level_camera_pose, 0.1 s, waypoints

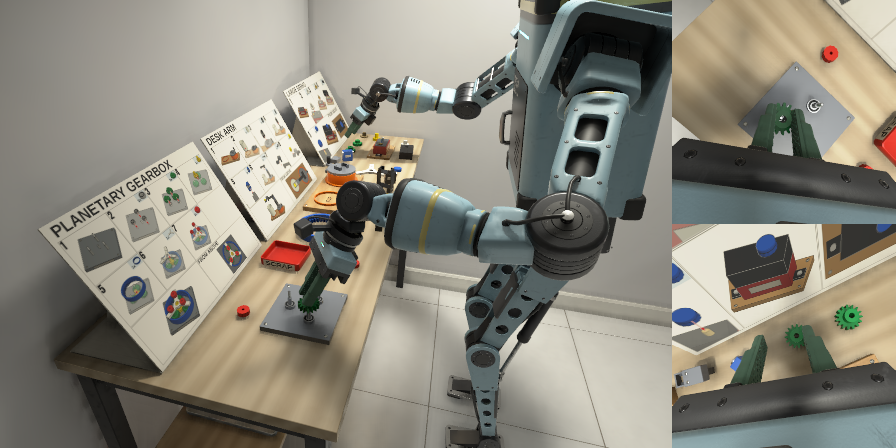R 61 490 1595, -47 84 27, 49 0 87, 45. L -51 500 615, -47 87 -13, -26 1 96, 20. Base. Camera 576, 0 49 87, 100 0 0
R515623649453584527549500587045 L487625404453587487474501596020 B500500500

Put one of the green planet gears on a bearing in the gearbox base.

R515622649452584527549500587045 L487627404452587487475501597009
